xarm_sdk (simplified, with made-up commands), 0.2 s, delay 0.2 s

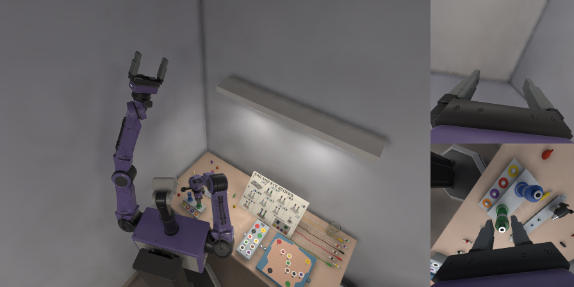R 418 9 122, 0 0 -100, 87 49 0, 38. L 341 89 1160, 36 -32 87, 69 -54 -48, 94. Base. Camera -369 -332 1577, 66 18 -73, 26 -97 -1
right.set_servo_cartesian([418.2, 8.8, 122.3, -179.9, -0.2, 119.2])
right.set_gripper_position(347)
left.set_servo_cartesian([340.6, 89.2, 1160.4, -29.0, 1.4, -128.9])
left.set_gripper_position(850)
base.move(0.0, 0.0, 0.0)

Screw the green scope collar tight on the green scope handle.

right.set_servo_cartesian([418.1, 8.8, 122.3, -180.3, -0.2, 173.7])
left.set_servo_cartesian([340.7, 88.9, 1160.3, -29.0, 1.4, -128.9])
base.move(0.2, 0.0, 0.0)
